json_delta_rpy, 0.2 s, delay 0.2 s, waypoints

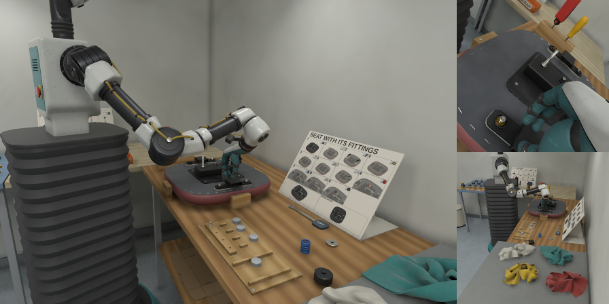R 434 -358 104, -4 8 -100, 10 99 7, 20, tips 15 29 125, 24 64 125, 6 64 125, -10 40 66, -21 39 59. Base. Camera -282 -1133 473, 65 72 -26, 74 -67 2

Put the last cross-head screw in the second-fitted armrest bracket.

{"arm": {"position": {"x": -80.1, "y": -59.3, "z": -24.2}, "rotation": {"roll": -2.2, "pitch": -0.8, "yaw": 9.3}, "thumb": {"thumb_x": 0.2, "thumb_y": 0.1, "thumb_z": 0.0}, "index": {"index_x": 0.0, "index_y": -0.1, "index_z": 0.0}, "middle": {"middle_x": 0.0, "middle_y": -0.1, "middle_z": 0.0}, "ring": {"ring_x": -0.1, "ring_y": 0.2, "ring_z": -0.6}, "little": {"little_x": 0.3, "little_y": 0.0, "little_z": 0.0}}, "base": {"forward": 0.1, "left": 0.0, "turn_left": 0.0}}
